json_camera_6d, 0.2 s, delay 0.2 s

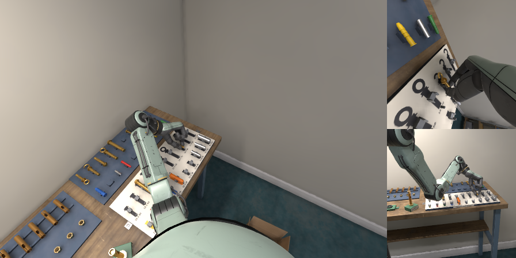R -61 76 873, 44 78 46, 50 -63 59, 0, tips 20 45 148, 22 68 150, 8 52 77, -14 50 69. Base. Camera 752, 0 -65 -76
{"arm": {"position": [-0.061, 0.076, 0.873], "rotation": [-0.747, 0.030, 0.665, 0.502, -0.631, 0.592], "gripper": 0.000, "thumb": [0.020, 0.045, 0.148], "index": [0.022, 0.068, 0.150], "middle": [0.008, 0.052, 0.077], "ring": [-0.014, 0.050, 0.069]}, "base": [0.000, 0.000, 0.000]}

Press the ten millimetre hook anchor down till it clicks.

{"arm": {"position": [-0.061, 0.078, 0.873], "rotation": [-0.667, -0.079, 0.741, 0.486, -0.800, 0.352], "gripper": 0.000, "thumb": [0.021, 0.055, 0.144], "index": [0.023, 0.058, 0.146], "middle": [0.008, 0.053, 0.076], "ring": [-0.014, 0.050, 0.068]}, "base": [0.000, 0.000, 0.000]}
